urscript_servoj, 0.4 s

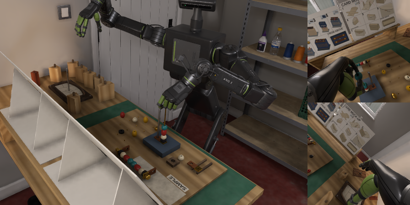R joints 122 71 -75 103 -89 101 -148, 417 -365 402, 0 0 -100, 100 0 0, 96, tips 15 -12 123, 21 106 124, 4 106 125, -13 107 122, -28 104 102. L joints 71 53 -52 111 73 -76 49, 501 162 218, -5 -33 -94, -98 17 0, 10, tips 18 -29 106, 18 -63 108, 6 -45 63, -10 -43 56, -22 -42 51. Torso joints 425. Base. Camera 1345 712 817, -70 -51 -50, -61 79 5
servoj([2.1314, 1.2366, -1.3007, 1.7910, -1.5570, 1.7626, -2.5899]) # right
rq_move(0) # right
set_thumb([0.015, -0.012, 0.123]) # right
set_index([0.021, 0.106, 0.124]) # right
set_middle([0.004, 0.106, 0.125]) # right
set_ring([-0.013, 0.107, 0.122]) # right
set_little([-0.028, 0.104, 0.102]) # right
servoj([1.2369, 0.9234, -0.9101, 1.9450, 1.2783, -1.3208, 0.8599]) # left
rq_move(229) # left
set_thumb([0.018, -0.029, 0.106]) # left
set_index([0.018, -0.063, 0.108]) # left
set_middle([0.006, -0.045, 0.063]) # left
set_ring([-0.010, -0.043, 0.056]) # left
set_little([-0.022, -0.042, 0.051]) # left
set_torso([0.425])
set_base([0.000, 0.000, 0.0000])

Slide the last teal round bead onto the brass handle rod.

servoj([1.1906, 0.9446, -0.9481, 1.9609, 1.2399, -1.2520, 0.8638]) # left
rq_move(255) # left
set_thumb([0.018, -0.034, 0.104]) # left
set_index([0.020, -0.053, 0.104]) # left
set_middle([0.006, -0.045, 0.062]) # left
set_little([-0.022, -0.042, 0.050]) # left
set_base([0.000, 0.000, 0.0002])
